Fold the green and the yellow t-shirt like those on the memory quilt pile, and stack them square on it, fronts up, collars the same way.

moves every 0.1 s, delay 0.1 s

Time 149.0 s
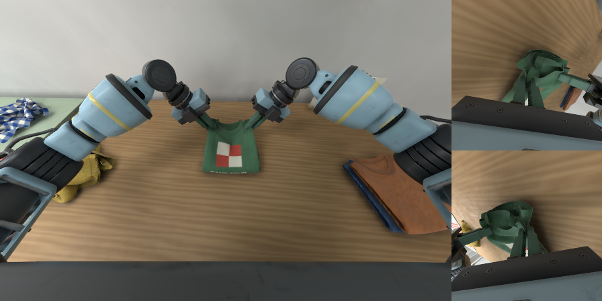C551 R518591346445584500584555503006e600556289 L488591345555584504584445502007e406565290 E500552

R501480492510499502500e517492492 L499480491510500499500
R502477491512499503500 L499478489512500499500
R502476490512499503500 L500477489513500498500
R502477490513499502500 L500478489513500498500e484494494
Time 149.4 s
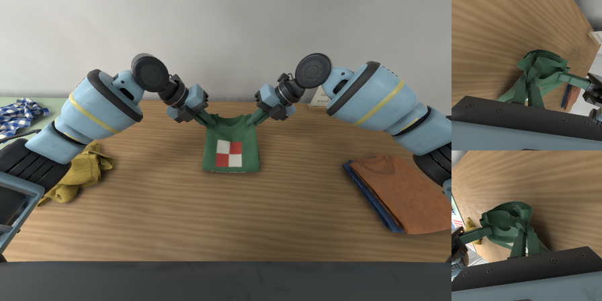C551 R519584343443582510582556512006e606554286 L488584342555582515583445495007e401564289 E500552

R503478490512499502500 L499479488512500499500
R504480489510499502500 L499480487510500499500
R504481487508498502500 L500481486508500499500
R505482486506498502500 L502483485506500500500
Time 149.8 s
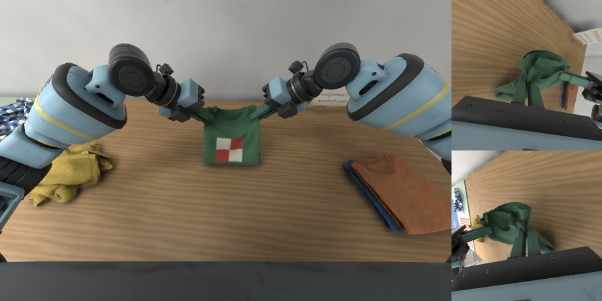C551 R520573338440576524580555524006e614551280 L487573336557576530582445484007e394561285 E500552

R506482486505499501500 L503483485505499500500
R507483486504499501500e514491489 L504483484504499500500
R507483485504498501500 L505483484504500500500
R508483485504498501500 L507484483504500500500
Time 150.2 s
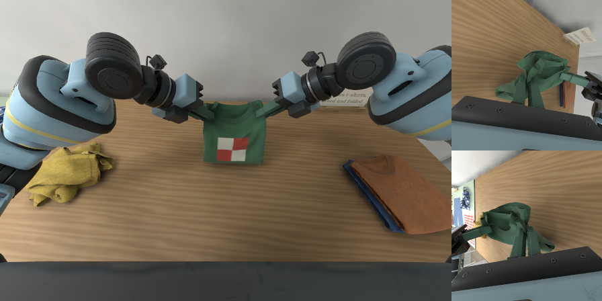C551 R523566332438573529578555530006e620548276 L489566330557574537582446481007e393559286 E500552

R510484484504498501500 L509485483504499500500
R511485483504499501500 L511485482504499500500
R511485483504499501500 L512485481505500500500
R512485483504498501500 L512486481505500500500
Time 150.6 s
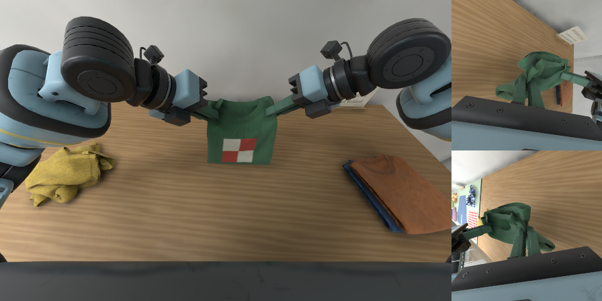C551 R527559325436570532577554535006e626546270 L493559322557571542582447479007e396555288 E500552

R512486483504498500500 L513487481504499500500
R513488482504499500500 L515488481504499500500
R514488482505499501500 L516488480504499500500
R514489482504498501500 L516489480504500500500
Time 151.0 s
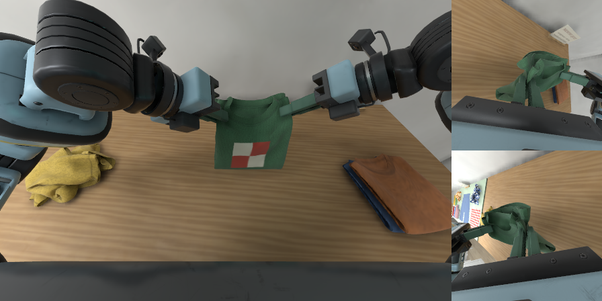C551 R532553318435568535576552539006e630545264 L498554315556568547582448476007e400553291 E500552

R513491483503498501500 L515490481504500500500e516486508
R510494487503499501500 L511493486503499500500
R507496491 L507496491502500500500
R503498496 L503499496
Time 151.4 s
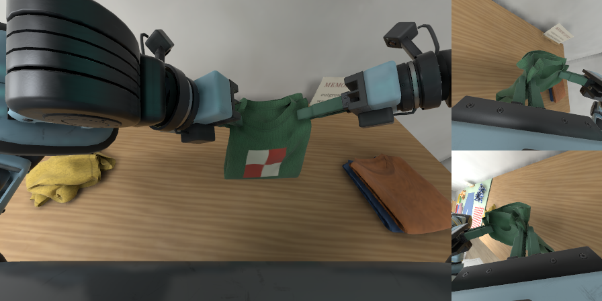C551 R537550311434564538574551544006e637543254 L505550307556565551583450474007e407548295 E500552

hold
L500500500
hold
hold
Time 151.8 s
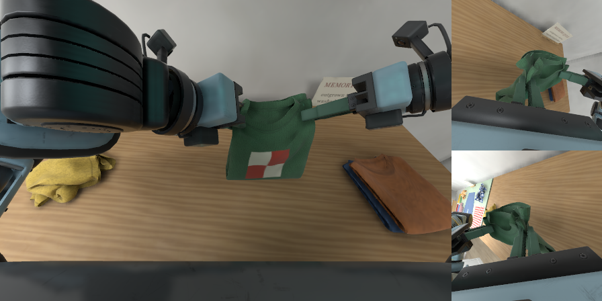C551 R538549310433565538574551544006e637543254 L506550306556565551582450474007e408547295 E500552

hold
hold
hold
hold
B499497500
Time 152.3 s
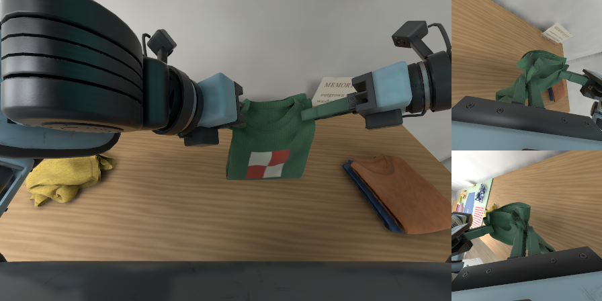C551 R538549310433565538574551544006e637543254 L506550306556565551582450474007e408547295 E500552

B498494500
B498491501
R501500499501500500500 B497488501
B496485501
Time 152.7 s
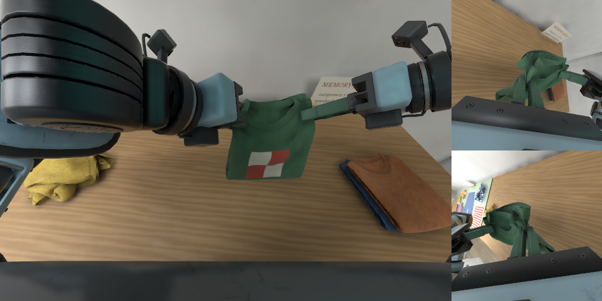C551 R538549310434564538574551544006e637543254 L506550306556565551582450474007e408547295 E500552

R501500500 B496482500
B495479501
B495477501
B494475501
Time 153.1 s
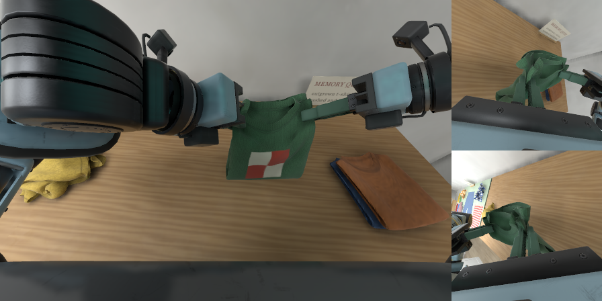C551 R538549310434564538574550544006e637543253 L506550306556565551582450474007e408548295 E500552

B493472501
B493470502
B493468502
B492466502
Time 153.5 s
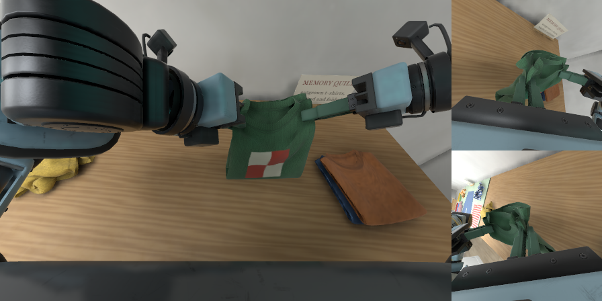C551 R538549310434564538574550544006e635543254 L506550306556565551582450474007e406548296 E500552

B491464502
B491463502
B491463501
B491462501
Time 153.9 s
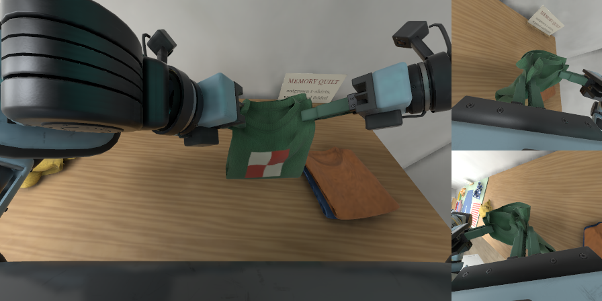C551 R538549310434564538574550544006e637543254 L506550306556565551582450474007e408548295 E500552

B491461502
B491460502
B491460502
B491461502
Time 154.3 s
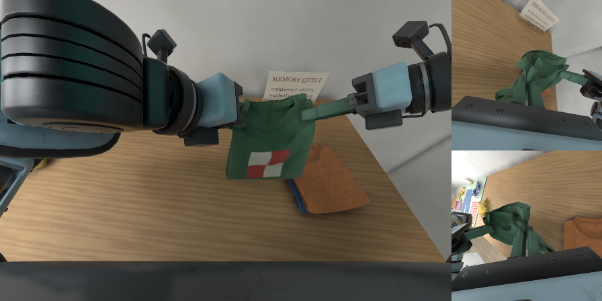C551 R538549310434564538574550544006e635543254 L506550306556565551582450474007e406548295 E500552

B491462502
B491462502
B491463502
B491465502
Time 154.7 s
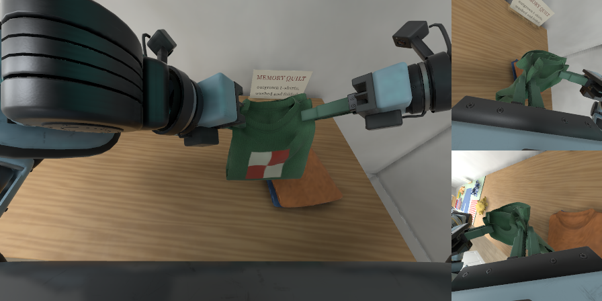C551 R538549310434564538574551544006e637543253 L506550306556565551582450474007e408548295 E500552

B492466502
B492468501
B493470501
B493471501
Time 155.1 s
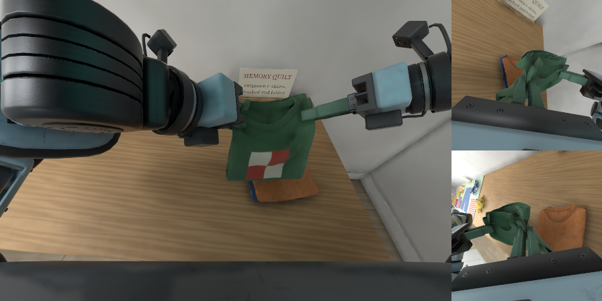C551 R538549310434564538574551544006e637543254 L506550306556565551582450474007e408548295 E500552

B494473502
B494476501
B495479501
B496482501
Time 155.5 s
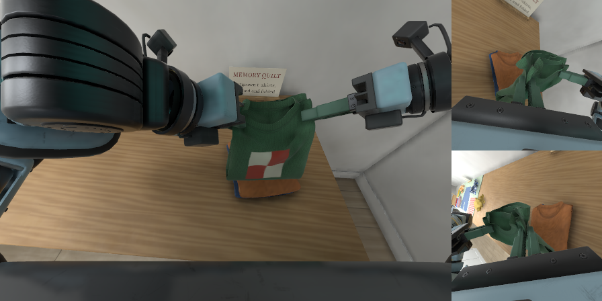C551 R538549310434564538574551544006e637543254 L506550306556565551582450474007e408548295 E500552

B497485501
B497488501
B497491500
B498494500
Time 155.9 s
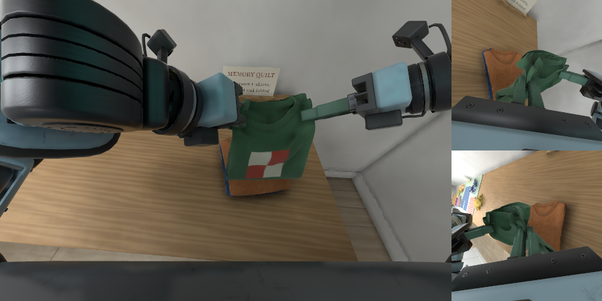C551 R538549310434564538574551544006e637543253 L506550306556565551582450474007e408547295 E500552

B499497500
hold
hold
hold
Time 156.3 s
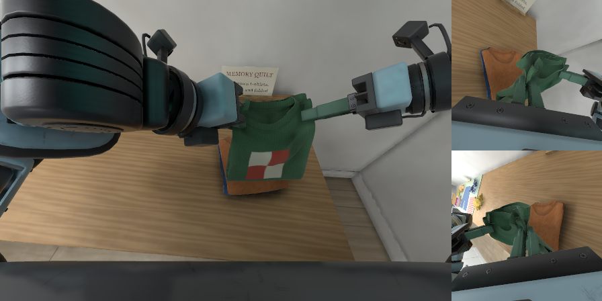C551 R538549310434564538574550544006e637543253 L506550306556565551582450474007e408548295 E500552

hold
hold
R499503499 L499503499
R499506497 L499506497
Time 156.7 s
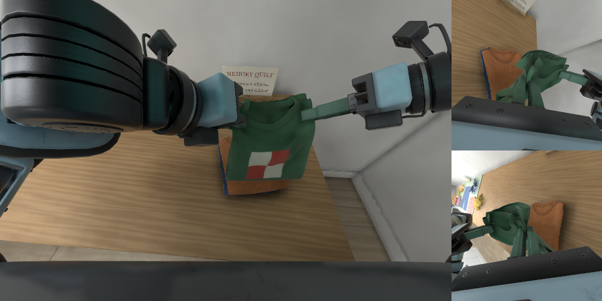C551 R538550310434564538574550544006e637543253 L505550306556565551582450474007e408548295 E500552

R498511495 L498510495500500499500
R498515495500499501500 L497514495
R497516496 L496516497
R497516498 L497516498500500499500
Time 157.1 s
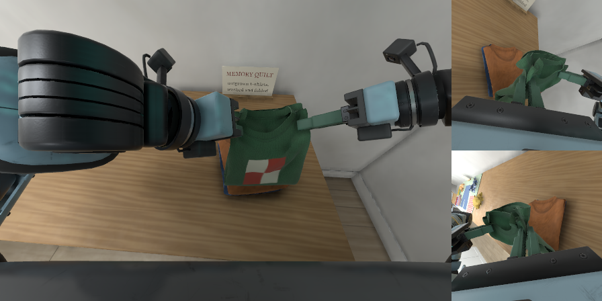C551 R537555308433564537573551545006e638545252 L505555304557565551582449474007e406551294 E500552

R497514501499499500500 L497514500
R497513503499499501500 L497512503500500499500
R498511507499499501500 L498510508499501499500
R498510512499499501500 L498510512499501498500
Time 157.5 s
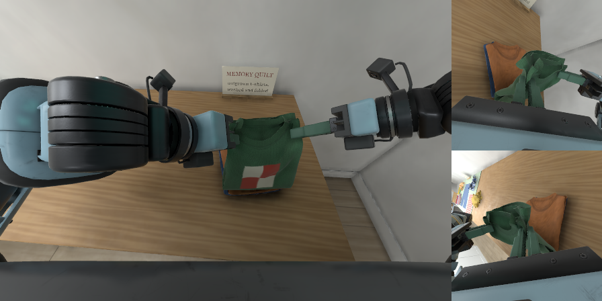C551 R536561309432563536572553545006e637548252 L503561305558564551581448473007e403557291 E500552

R498509516498499501500 L498509516
R499509517 L498509517499501499500
R499509517499500501500 L499509518499501499500
R499510517499499501500 L499509517498501498500e493505495
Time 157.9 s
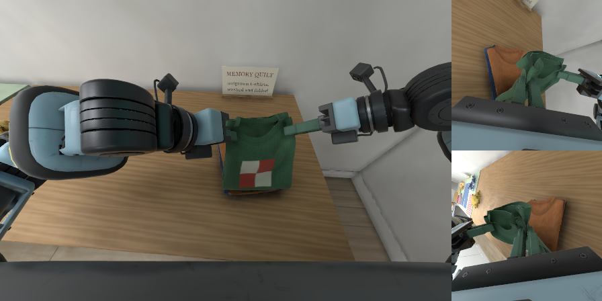C551 R535565315431563534571554545006e636550255 L502565312559564549580446473007e400560289 E500552

R499511515496499500500 L499510515496501498500e493505495
R499511513494500500500 L498511513495500498500e496504496
R498512512493500500500 L498512512494500498500
R499513512493499501500 L498512511493501498500
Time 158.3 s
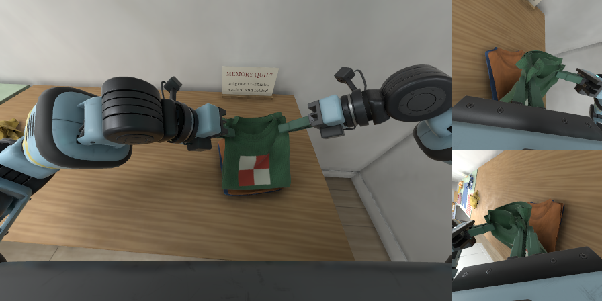C551 R534570322430566528570558541006e632553261 L502570319562565544578442477007e397563287 E500552

R499512511493499501500 L499512511493501498500
R499513511493500500500e493503509 L499513511493501498500
R499514510493500500500e492502510 L499513510493500498500
R499514509492500500500 L499513509492500498500
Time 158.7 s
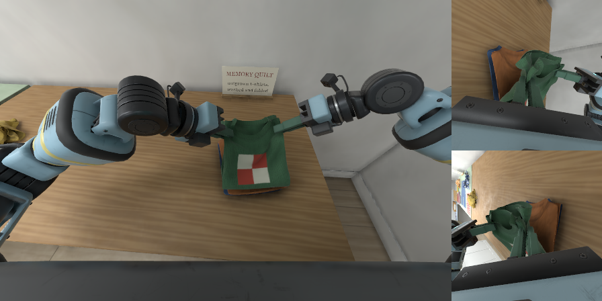C551 R534576327429567520570563535006e628555265 L501576324564568536576437483007e397566286 E500552

R499514507491500500500 L499515507491501497500
R499515507491499500500 L499515507491501497500
R500516506490499500500 L499516506491500498500
R500516505490500500500 L500516506490500497500
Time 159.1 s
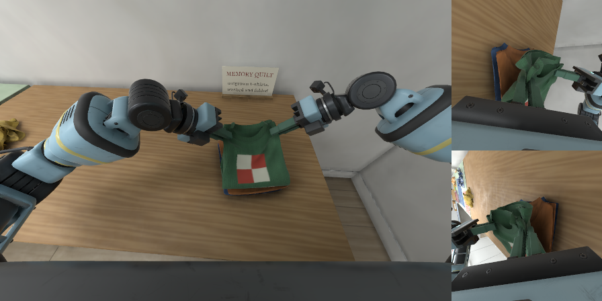C551 R533583330429570509569567526006e624558269 L501583326567570526574433491007e397569285 E500552

R500516504490500500500 L500516505490500497500
R499517503490500500500 L499516503490500498500
R499517503490500500500 L499516502491500498500
R500515502492500499500 L500515502492500499500
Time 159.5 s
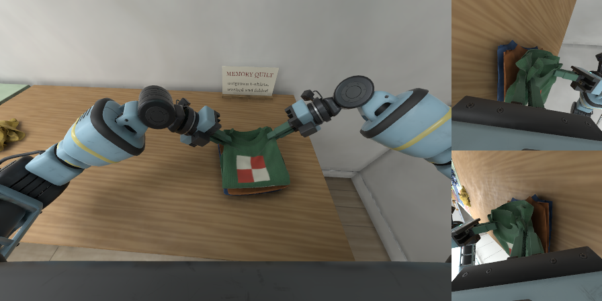C551 R533590332429570499569571516006e620561273 L501590328569570516571429501007e398573284 E500552

R500511501494500499500 L500512501494500499500
R500507500496500499500 L500507500496500500500
R500504500 L500503500498500500500
L500501500
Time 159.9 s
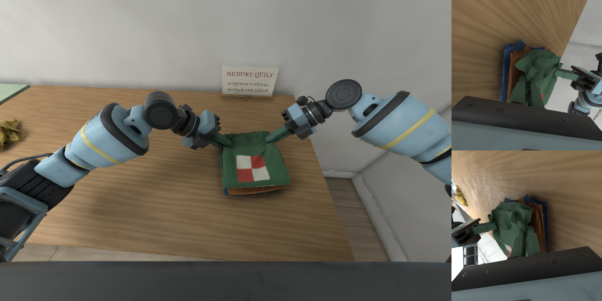C551 R533593332430571494570571511006e618562274 L501593328570571511570429506007e399574283 E500552

hold
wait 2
R500503500498500500500 L499503500498500500500
R501505500496500500511 L498505500496500500510
R502504500 L497504500
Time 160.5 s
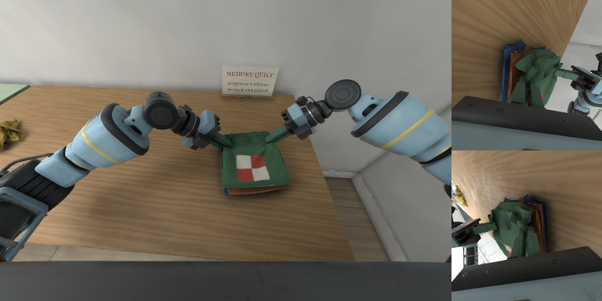C551 R533594332430571493570571510006e618562275 L500594328570571510570429507008e399575283 E500552

R504503500499500499519 L497501500499500500513
R506503501 L496499499
R499501501500500500500 L501500501500500500507
hold
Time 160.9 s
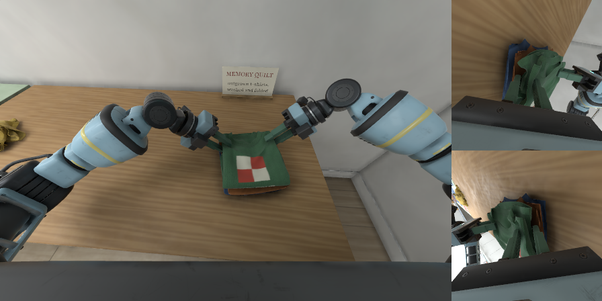C551 R534594332429570491570571509026e618562275 L499594328570571509570429508032e398575283 E500552

hold
L501501501
hold
R499501500500500500497
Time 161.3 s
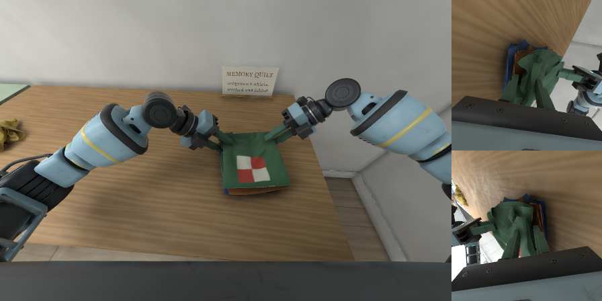C551 R534593332429570491570571509027e618562275 L500594328570571508570429508033e399575283 E500552

hold
hold
hold
hold
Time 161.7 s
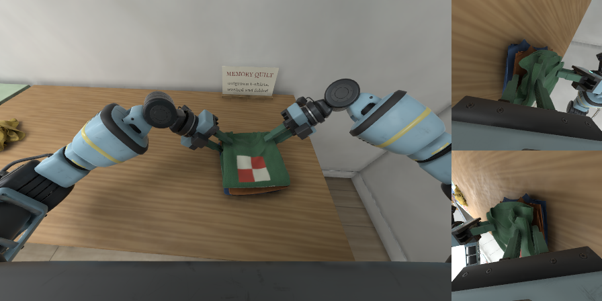C551 R533594332429570491570571509024e618562275 L500594328570571509570429508034e399575283 E500552

hold
R501499501500500500503 L500499500
R503496501 L498497500
R506495501 L495496500
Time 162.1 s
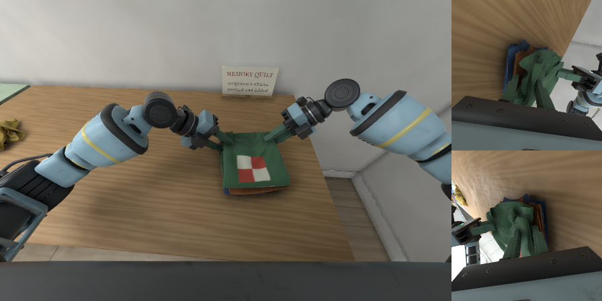C551 R534594332429570491570571509026e618562275 L500594328570571509570429508034e399575283 E500552

R509497501 L492497499
R510498501 L489498498
R512499501 L487499498
R515499502 L486499498
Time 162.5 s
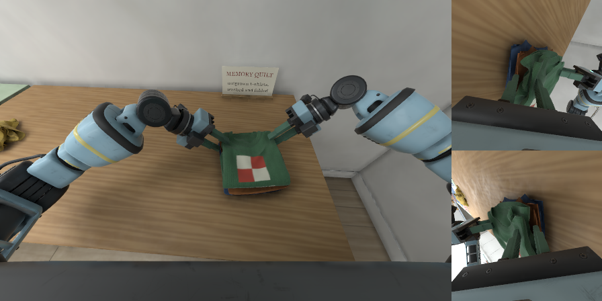C551 R538592333429570491570571509027e620561273 L496593328570571509570429508033e395574281 E500552

R516498502 L485497498
R516494502 L484494498
R515490502 L484491498
R514485501 L486486498
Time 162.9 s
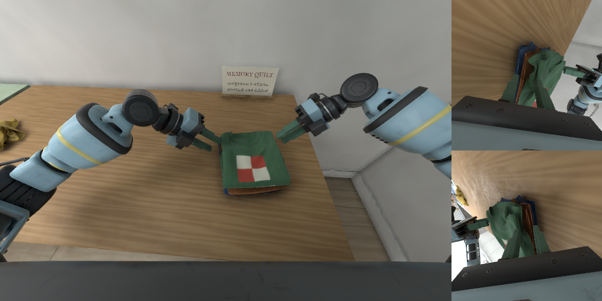C551 R544590334429570491570571509027e622560271 L489591327570571509570429508033e390573278 E500552

R512482501 L488481499
R508481501 L491481499
R505482501 L495483499
R503489500 L498490500
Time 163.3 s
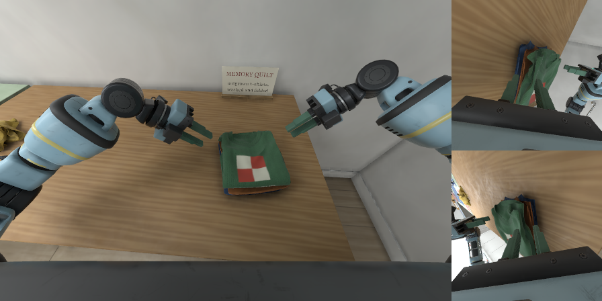C551 R549582334429570491570571509027e623557271 L484583326570571509570429508033e387569278 E500552

hold
L500500500
hold
hold
R497501499501500498500 L503501499500500502500
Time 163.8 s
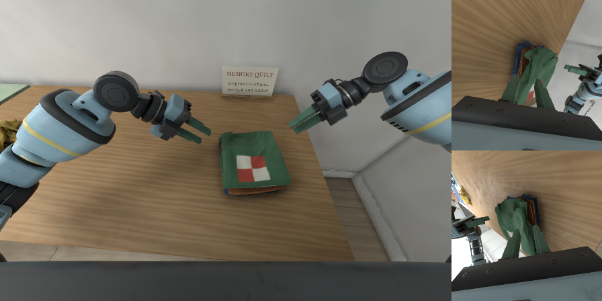C551 R549581334429570491570571509027e623557271 L484581326570571509570429508033e387569278 E500552

R494501497501500495500 L506501498500500505500
R490502493501500491500e499492503 L512501496499500509500
R486503491501501487503e496488507 L516502495498500513497
R484503492502501485500 L518503495498500515500
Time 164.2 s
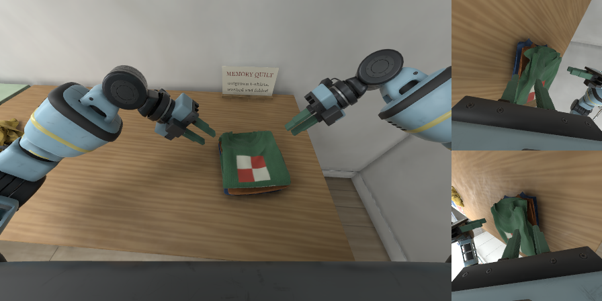C551 R545582331439579493578561509030e622554273 L489582325561579507579439509030e393565284 E500552

R483504493502500485500 L519503496499500516500
R482505493502500484500 L519504497498500516500
R482506494502500484500 L519504498498500516500
R483510495502500486500 L518509499499500515500
